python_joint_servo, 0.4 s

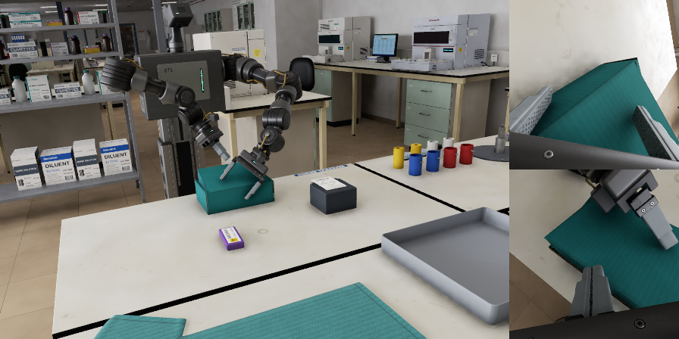R joints 99 9 -115 116 -42 -35 -38, 498 46 150, 45 46 -77, 71 -70 0, 0. L joints 82 18 -108 64 -30 30 -66, 636 29 78, 0 -72 -70, -57 -57 59, 101. Torso joints 750. Base. Camera 1954 -398 587, -89 34 -31, 37 93 -6
right.servo_j([1.720, 0.153, -2.003, 2.028, -0.726, -0.619, -0.671])
right.gripper.move(0.000)
left.servo_j([1.424, 0.307, -1.892, 1.110, -0.524, 0.529, -1.150])
left.gripper.move(0.101)
torso.move(0.750)
base.move(0.000, 0.000, 0.000)

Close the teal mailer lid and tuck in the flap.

right.servo_j([1.643, 0.158, -2.027, 1.911, -0.665, -0.586, -0.796])
right.gripper.move(0.005)
left.servo_j([1.424, 0.303, -1.898, 1.111, -0.526, 0.520, -1.153])
left.gripper.move(0.100)
